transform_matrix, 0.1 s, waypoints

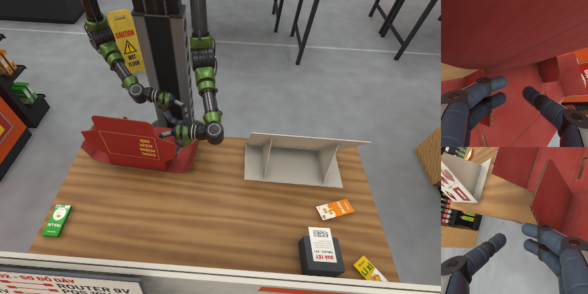R 340 167 73, 38 72 -58, 33 -69 -64, 20, tips 0 -19 146, 12 18 147, -12 19 147. L 548 117 101, 29 -76 -58, -41 -65 64, 19, tips 0 19 145, 12 -18 147, -12 -17 147. Base. Camera 1161 383 955, -61 -2 -80, -7 100 2
right matrix: 0.865 0.331 0.378 0.340 -0.051 -0.692 0.720 0.167 0.500 -0.642 -0.581 0.073; gripper: 0.020; thumb: 0.000 -0.019 0.146; index: 0.012 0.018 0.147; middle: -0.012 0.019 0.147
left matrix: 0.862 -0.413 0.293 0.548 -0.055 -0.652 -0.757 0.117 0.503 0.636 -0.585 0.101; gripper: 0.019; thumb: 0.000 0.019 0.145; index: 0.012 -0.018 0.147; middle: -0.012 -0.017 0.147
base: 0.000 0.000 0.000

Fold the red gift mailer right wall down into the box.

right matrix: 0.865 0.330 0.378 0.369 -0.051 -0.692 0.721 0.164 0.499 -0.642 -0.581 0.096; gripper: 0.021; index: 0.012 0.018 0.146; middle: -0.012 0.019 0.146
left matrix: 0.865 -0.411 0.289 0.549 -0.053 -0.647 -0.760 0.117 0.500 0.642 -0.582 0.095; gripper: 0.033; thumb: 0.000 0.019 0.146; middle: -0.012 -0.044 0.150
base: 0.000 -0.001 0.000
